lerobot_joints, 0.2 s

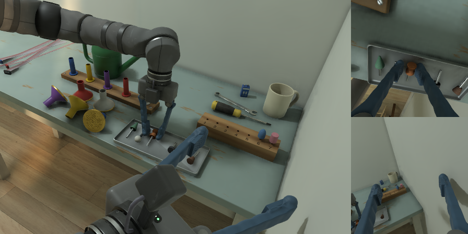R joints 15 76 -27 137 6 -38 -91, 555 -266 1096, 94 33 -11, 33 -94 -4, 124. L joints 63 25 -70 77 -142 111 59, 574 117 823, -11 -12 -99, 74 -68 0, 26. Camera 380 -441 1359, 33 71 -63, 93 -37 7
{"right_j1.pos": 14.6, "right_j2.pos": 75.9, "right_j3.pos": -27.5, "right_j4.pos": 137.0, "right_j5.pos": 5.8, "right_j6.pos": -38.5, "right_j7.pos": -90.8, "right_grip.pos": 100, "left_j1.pos": 63.5, "left_j2.pos": 25.1, "left_j3.pos": -69.9, "left_j4.pos": 76.7, "left_j5.pos": -142.0, "left_j6.pos": 111.1, "left_j7.pos": 58.5, "left_grip.pos": 21}

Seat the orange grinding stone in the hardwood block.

{"right_j1.pos": 14.6, "right_j2.pos": 75.9, "right_j3.pos": -27.5, "right_j4.pos": 137.0, "right_j5.pos": 5.8, "right_j6.pos": -38.4, "right_j7.pos": -90.8, "right_grip.pos": 100, "left_j1.pos": 63.1, "left_j2.pos": 25.0, "left_j3.pos": -69.9, "left_j4.pos": 76.5, "left_j5.pos": -142.1, "left_j6.pos": 110.7, "left_j7.pos": 58.6, "left_grip.pos": 21}
